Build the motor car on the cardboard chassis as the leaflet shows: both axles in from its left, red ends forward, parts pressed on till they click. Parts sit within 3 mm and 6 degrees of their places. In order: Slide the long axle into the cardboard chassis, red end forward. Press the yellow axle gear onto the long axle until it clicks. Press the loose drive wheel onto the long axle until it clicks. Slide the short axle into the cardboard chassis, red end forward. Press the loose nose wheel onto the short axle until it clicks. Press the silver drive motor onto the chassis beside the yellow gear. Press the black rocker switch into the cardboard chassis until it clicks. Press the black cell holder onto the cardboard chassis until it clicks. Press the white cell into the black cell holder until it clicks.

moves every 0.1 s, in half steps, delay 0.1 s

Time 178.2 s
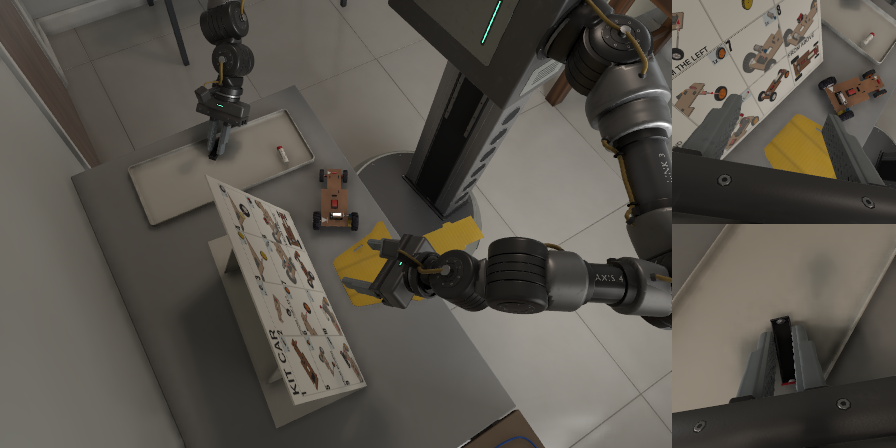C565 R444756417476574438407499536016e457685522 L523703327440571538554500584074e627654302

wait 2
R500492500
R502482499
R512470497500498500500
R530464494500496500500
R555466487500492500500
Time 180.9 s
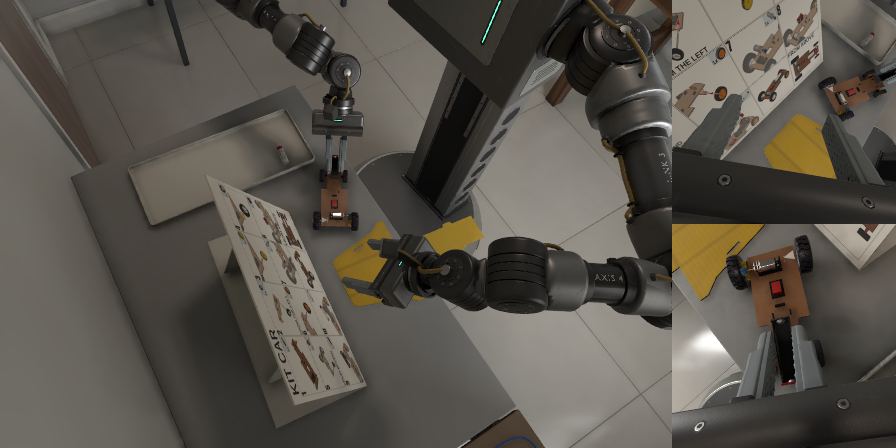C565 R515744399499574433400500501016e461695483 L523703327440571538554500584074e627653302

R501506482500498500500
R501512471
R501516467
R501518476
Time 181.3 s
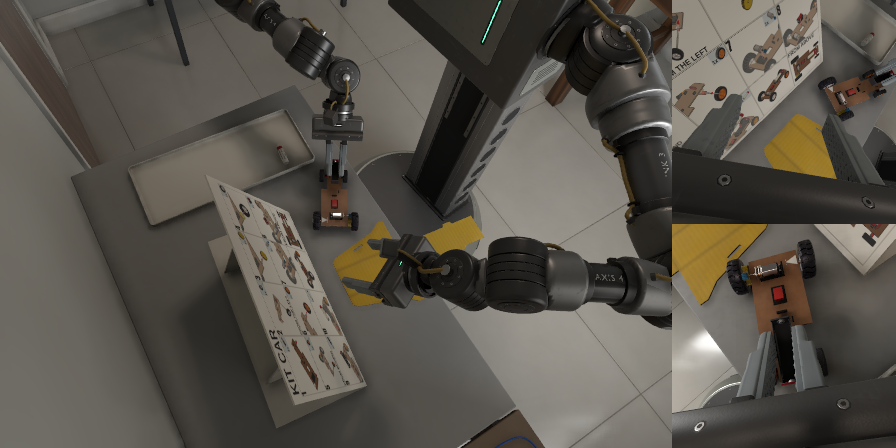C565 R516745396499574433400500501016e462696481 L523702327440571538554500584074e627653302

R501516487
R499514498
R498510501
R500506500
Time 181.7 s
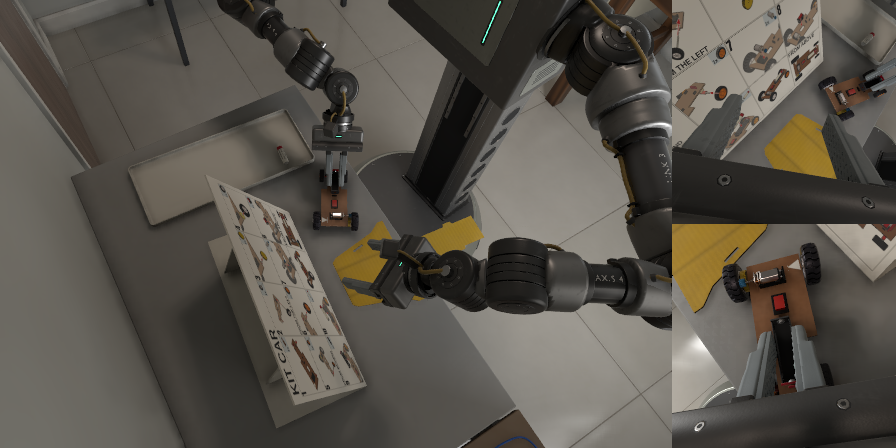C565 R516749392499574433400500501016e464699481 L523703327440571538554500584074e627653302

R502506499
hold
hold
hold
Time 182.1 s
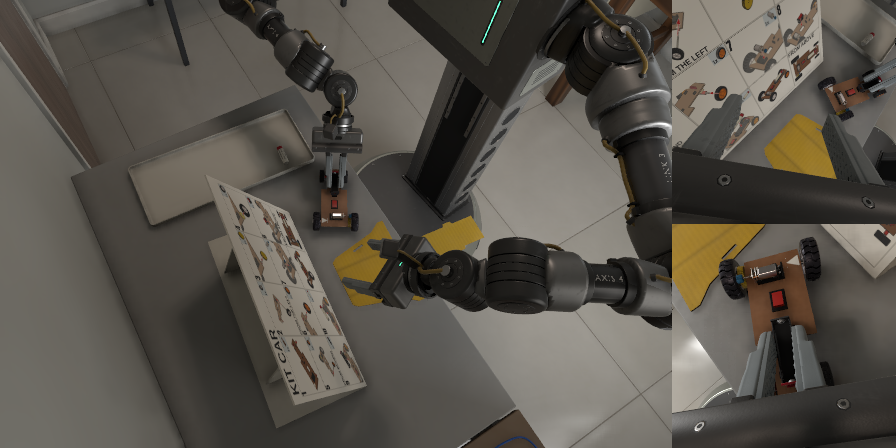C565 R516750392499574433400500501016e465701482 L523703327440571538554500584074e627653302

hold
R500504500
R500508500
R500512500
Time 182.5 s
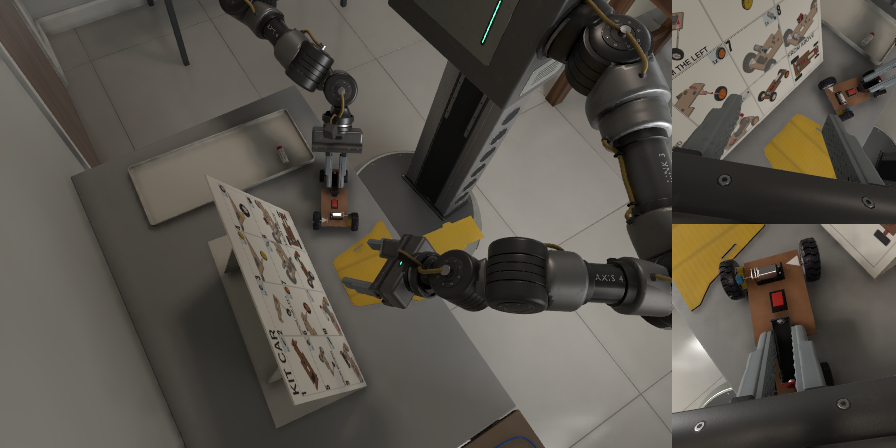C565 R516750392499574433400500501016e465701483 L523703327440571538554500584074e627653302

R499516503
R499520503
R500524500
R500526500
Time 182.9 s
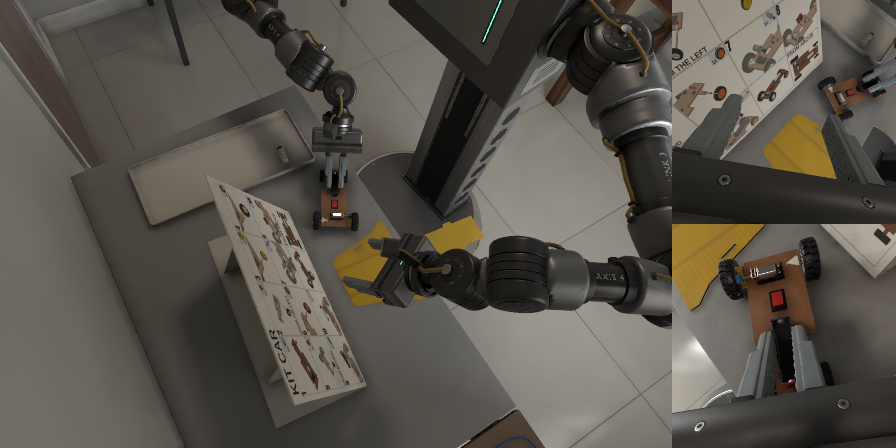C565 R516750392499573432400499501016e465702485 L524702328440571538554500584074e627653302

R501528502
R499502498502500499500
R500502500504500500500
hold
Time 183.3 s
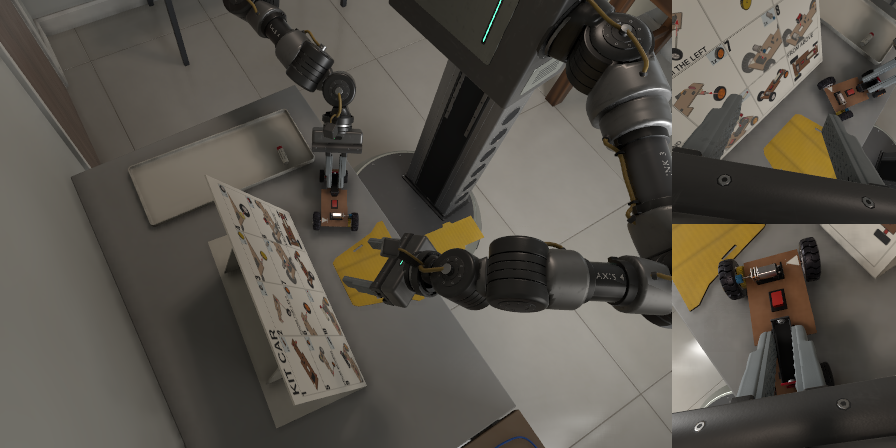C565 R516750393499573431400499500016e465703485 L524702328440571538554500584074e627654302

hold
hold
hold
hold
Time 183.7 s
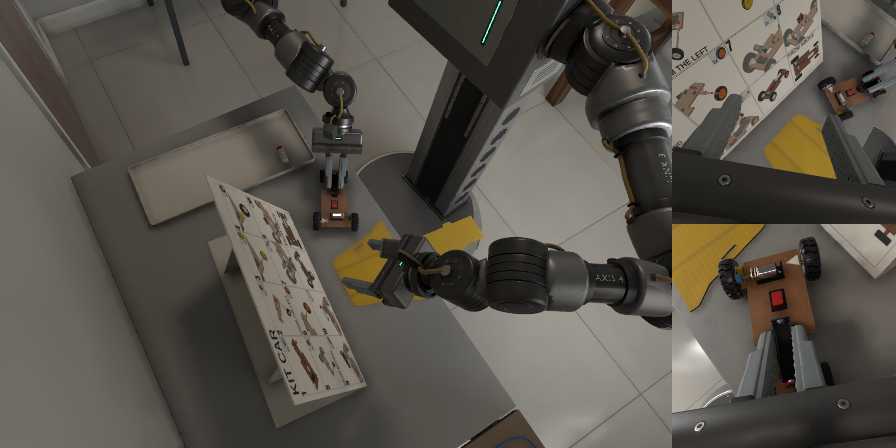C565 R516750392499573432400499501016e465702484 L523702328440571538554500584074e627653302

hold
hold
hold
R499502503504500500500
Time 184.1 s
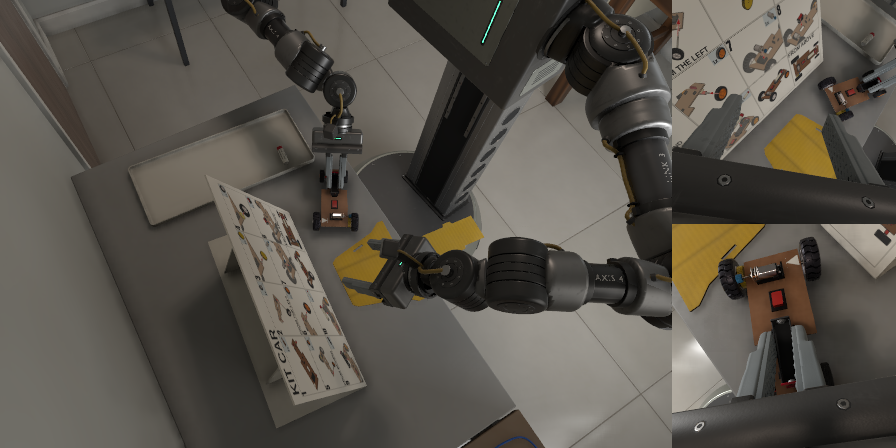C565 R516750392499573432400499501016e465702484 L523703327440571538554500584074e627653302

R499502503504500500510
R500502500502500499508
hold
hold
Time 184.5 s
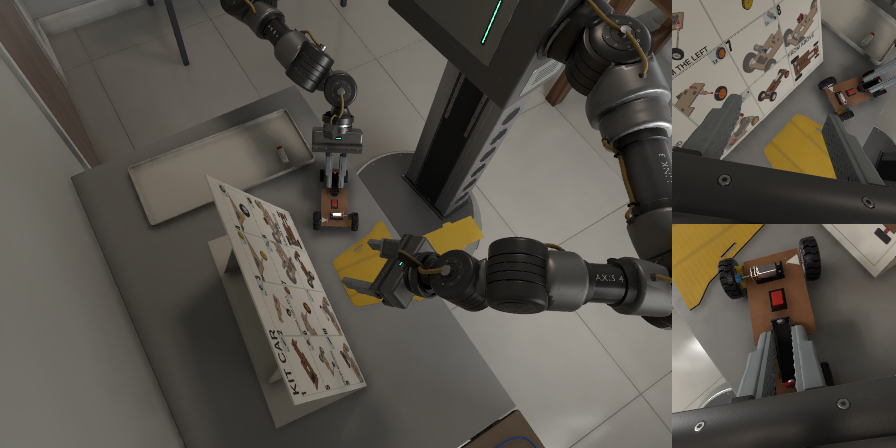C565 R516750392499574433400500501016e465701483 L523703327440571538554500584074e627653302

hold
hold
R500494500
R499486503
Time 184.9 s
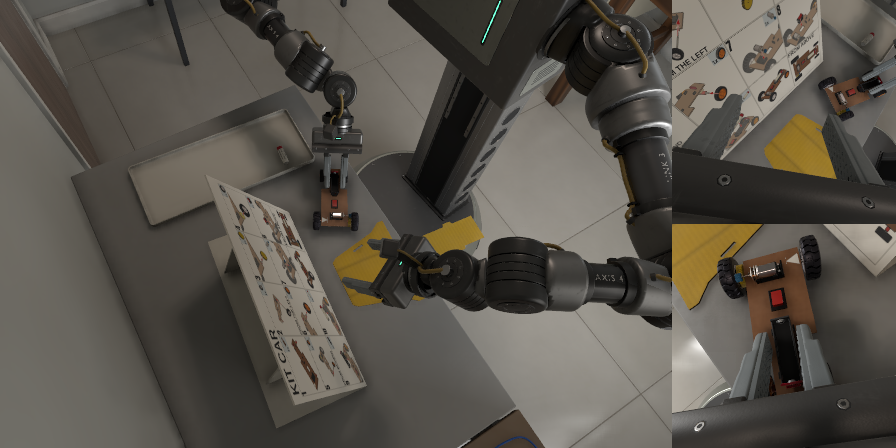C565 R516751392499574433400500501024e465701483 L523702327440571538554500584074e627653302

R496474506
R491466515500496500503
R476464525500490500500
R459468537502484499513
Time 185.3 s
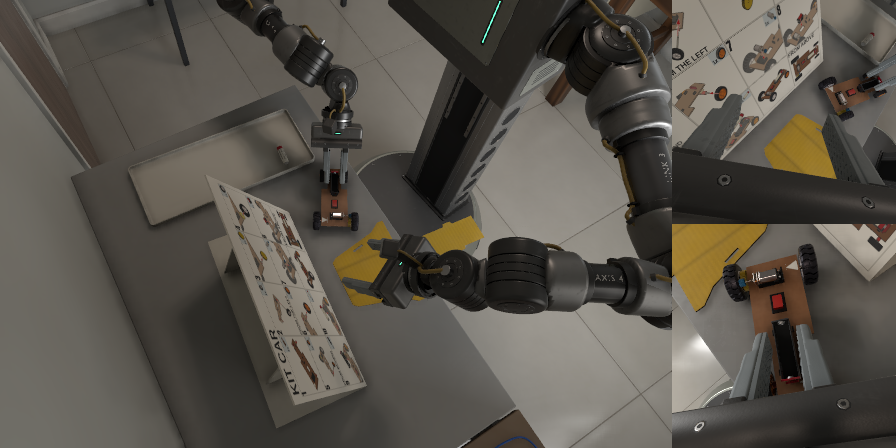C565 R515746394500574433400500500024e463697482 L523703327440571538554500584074e627653302

R440480547502478499500
R429492552500474500503
R422500553500472500500
R424504552500472500500
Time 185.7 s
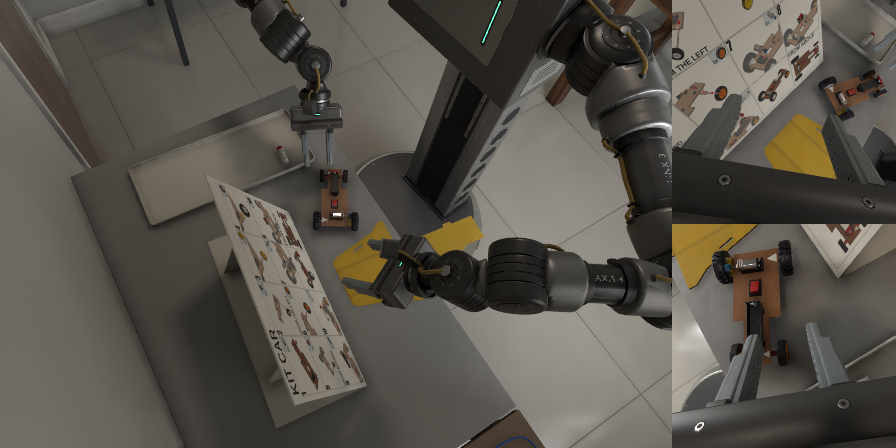C565 R504741403509575434401500485040e456689498 L523703327440571538554500584074e627653302

R429508548500474500500
R432510544499476498500
R447510534499480498500
R465508524500486500500
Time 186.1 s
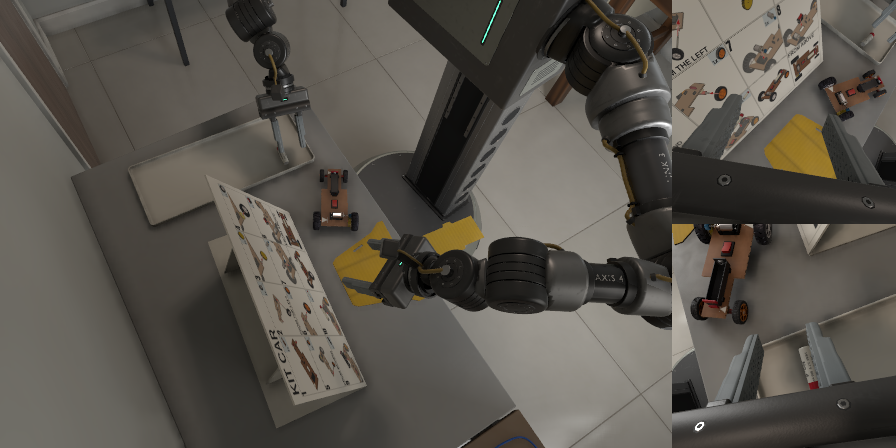C565 R491743412520575437405500469040e454682515 L523702327440571538554500584074e627653302

R483504512
hold
hold
hold
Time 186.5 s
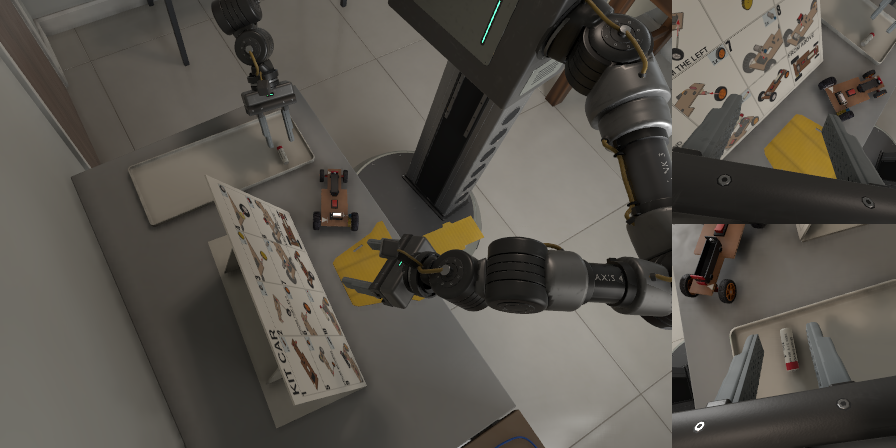C565 R484744416526574438408500461040e454680519 L523703327440571538554500584074e627653302

R504510498500500500495
R505520496500500500486
R507532495
R506538493500498500497
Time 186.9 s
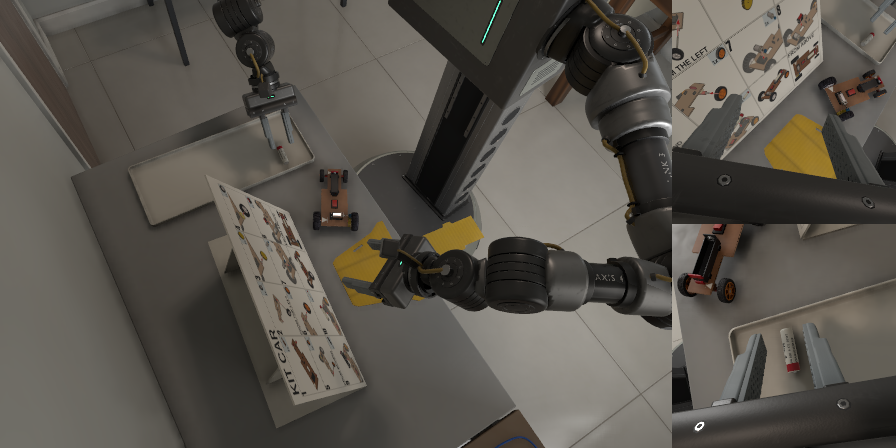C565 R485746416526574438408500461028e454681518 L523702327440571538554500584074e627653302

R505538496e506516493
R502532499e505510496
R500520500
R500512500
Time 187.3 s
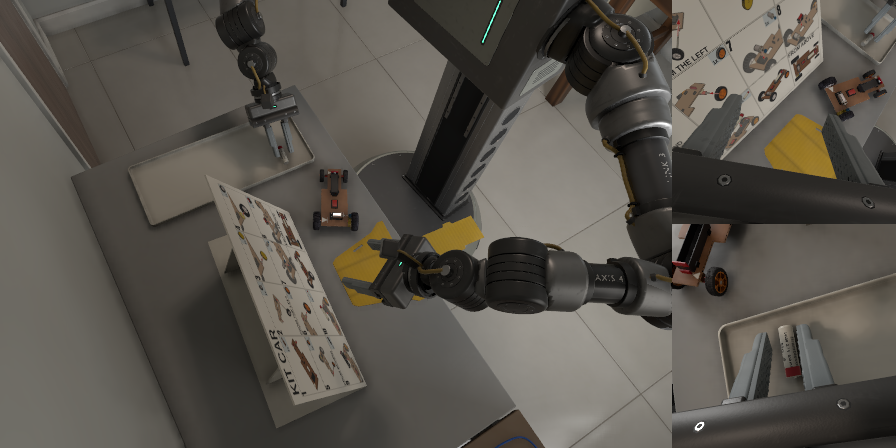C565 R486753415526574439408500460025e456685516 L523702327440571538554500584074e627653302

hold
hold
R500500500500500500484
hold
hold
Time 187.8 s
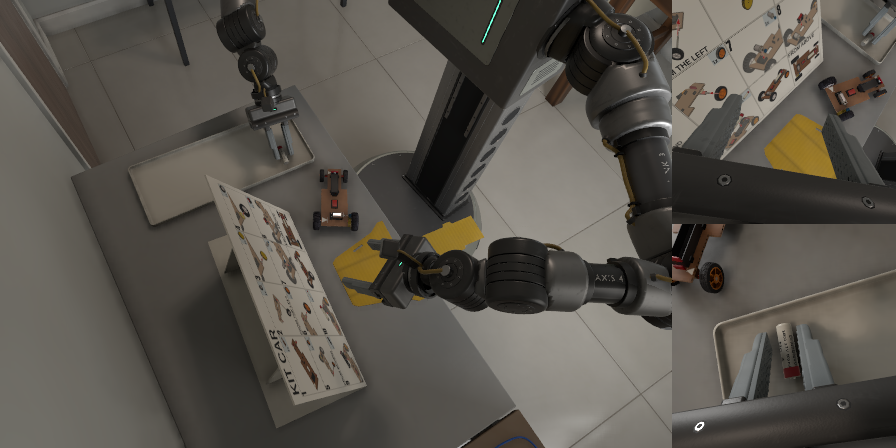C565 R486755415526575439408500460025e456686516 L523703327440571538554500584074e627653302

hold
hold
hold
R500500500500500500496
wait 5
R500492500
R500482500
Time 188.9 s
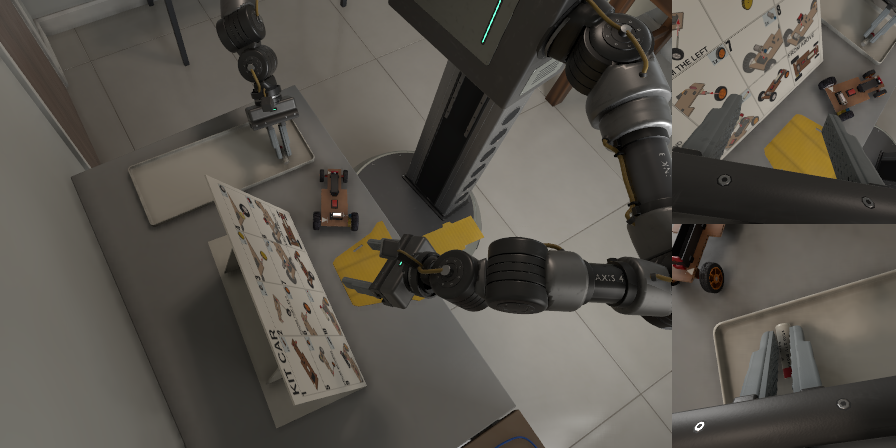C565 R486755415526574439408500460013e456686516 L523703327440571538554500584074e627653302

R507470497500504500500
R520462491500510500500
R542460480500516500500
R559460470500522500500
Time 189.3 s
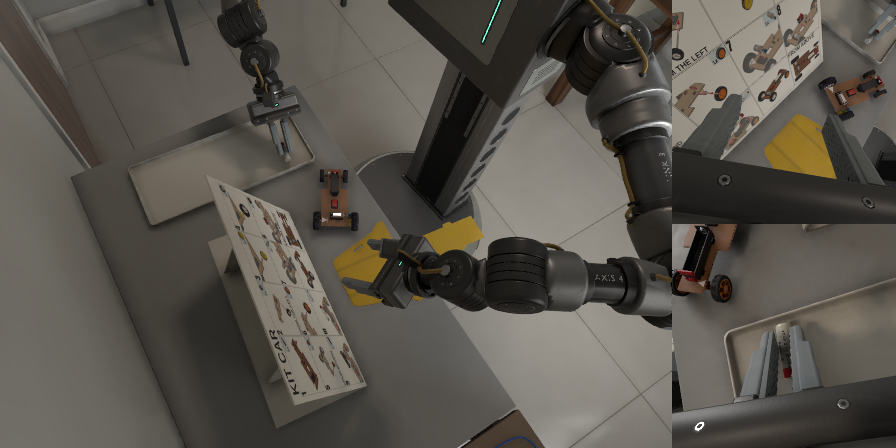C565 R487749414524575438407500463013e455684516 L523703327440571538554500584074e627653302

R572464465500526500500
R578470463500530500500
R579474460500530500500
R575480462500528500500e510514381
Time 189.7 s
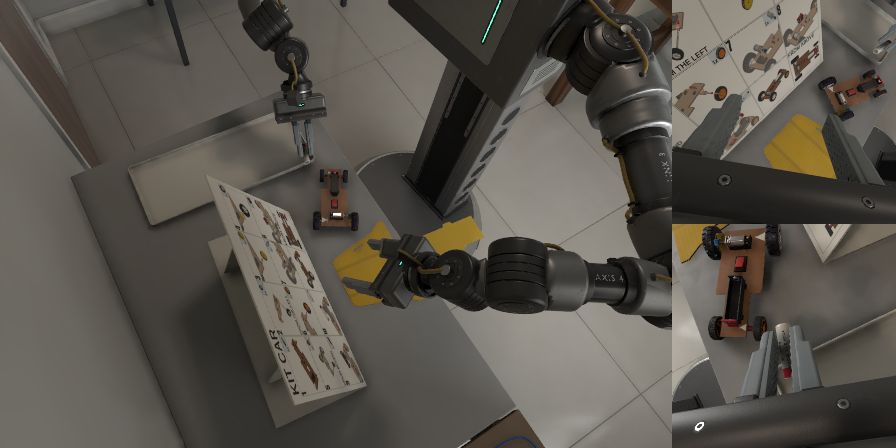C565 R501742407513575435402500481013e455688505 L523703327440571538554500584074e627653302

R563492469500524500500e514508385
R543502479500516500500e515504418
R520504491500508500500e509502459
Re503500488
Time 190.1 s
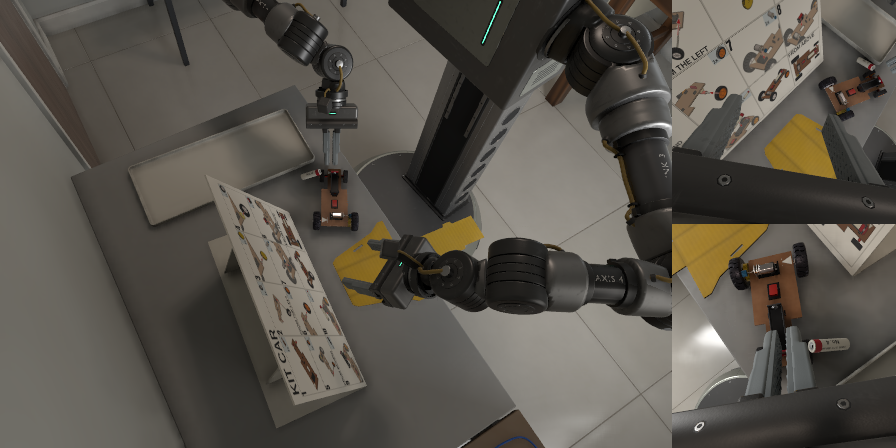C565 R514740400502574433400500497007e458690484 L523703327440571538554500584074e627653302

R499500503
hold
hold
hold
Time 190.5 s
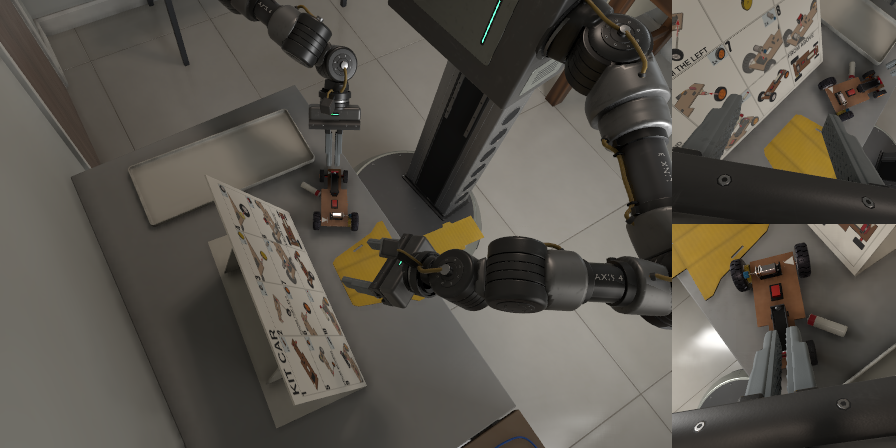C565 R514740400501574433400500498007e458690482 L523702328440571538554500584074e627654302

hold
hold
hold
hold
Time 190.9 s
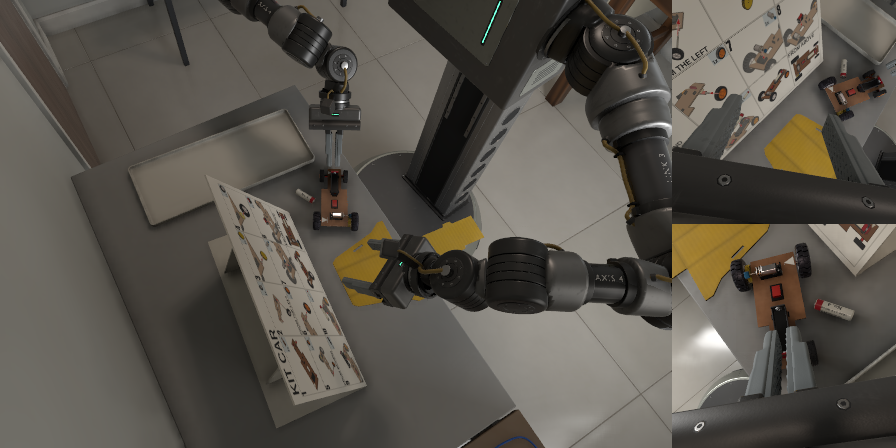C565 R514740400501574433400500498007e458690482 L523703327440571538554500584074e627654302

hold
hold
hold
hold
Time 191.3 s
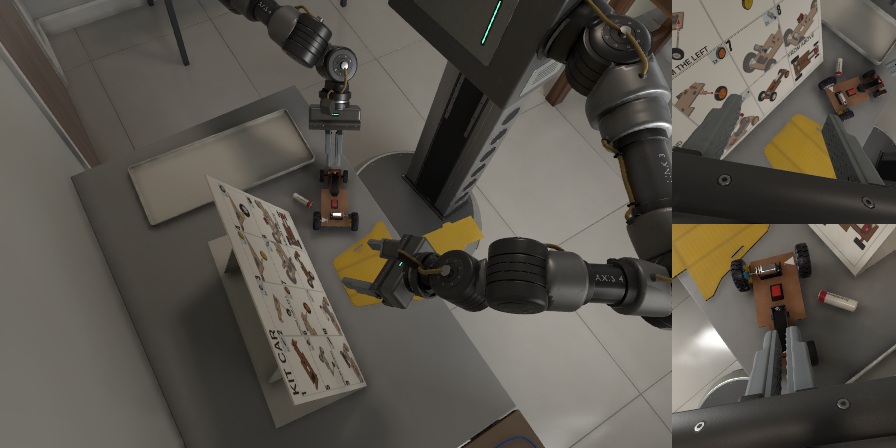C565 R514740400501574433400500498007e458690482 L523703327440571538554500584074e627654302

hold
hold
hold
R496496502501504497500
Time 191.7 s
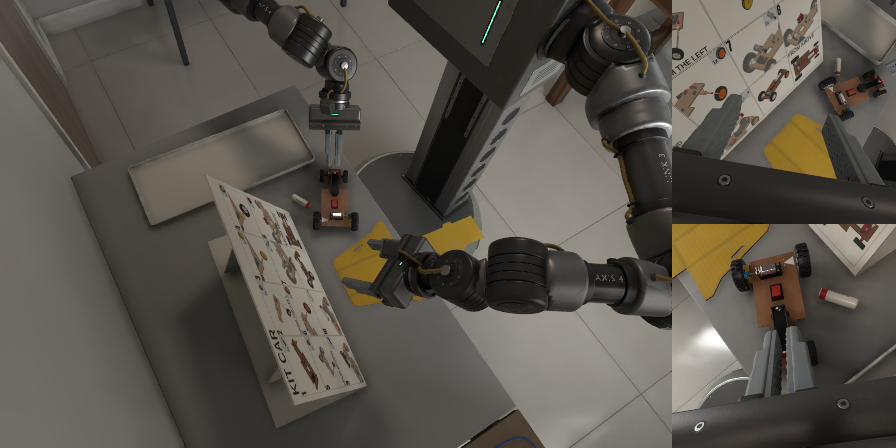C565 R514740400501574433400500498007e458690482 L523703327440571538554500584074e627654302

R493492503505510496506
R486488504508518492500
R479488502511526489525
R473492503514530487500
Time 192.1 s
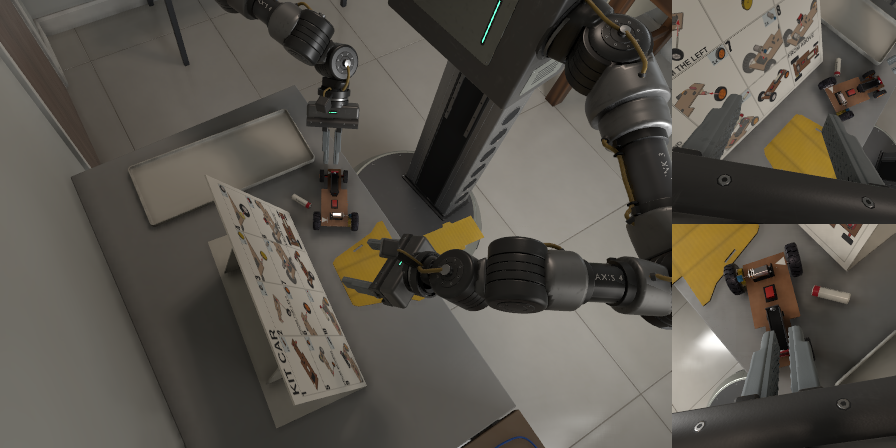C565 R512738401499577436400505508018e457685477 L523703327440571538554500584074e627654302

R470496502514532487515
R470500500514534487500
R471506499514534487500e503442451
R472508497514534487500e503440455
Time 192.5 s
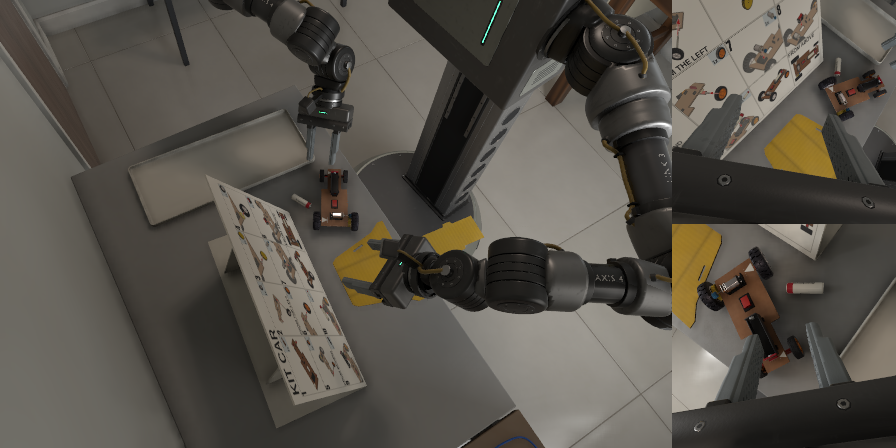C565 R507738401493582444406512531040e455674467 L523703327440571538554500584074e627654302

R473512494512534488500e505458465
R475514493512534488500e507472471
R478516494512534488500e507474471
R480514493511534489500e507472471
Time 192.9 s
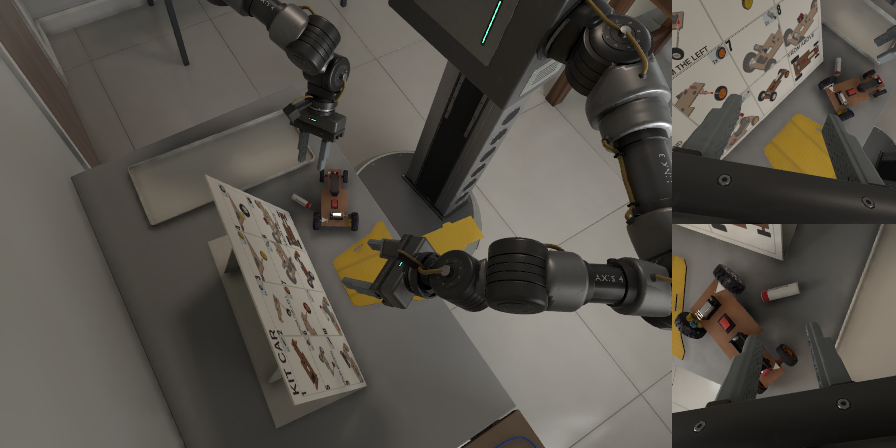C565 R501740400488588454417517554040e456665460 L523703327440571538554500584074e627654302

R483514490508534488500e508480477
R483516490509536490500e511486474
R485516491507536491500e512486473
R487516490506536493500e516478465
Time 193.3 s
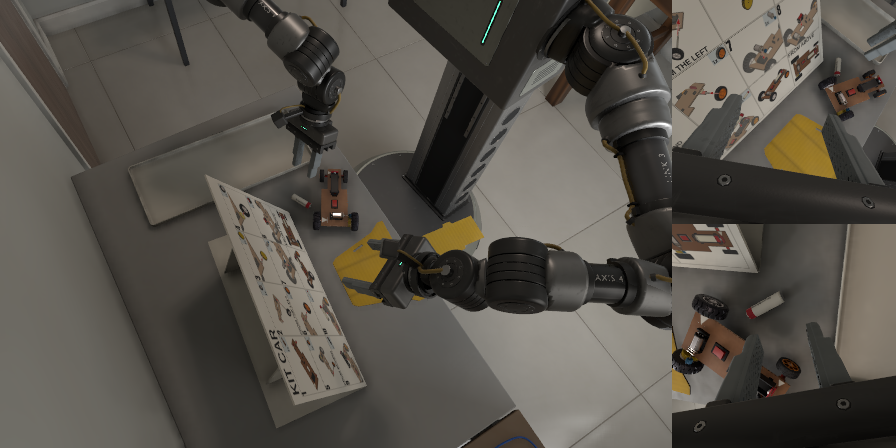C565 R497744398485592463435519574040e458661454 L523703327440571538554500584074e627654302

R489514489506536493500e516482467
R489512489506536493500e522492469
R492510491505536496500e521490467
R495510489506538498500e529480455
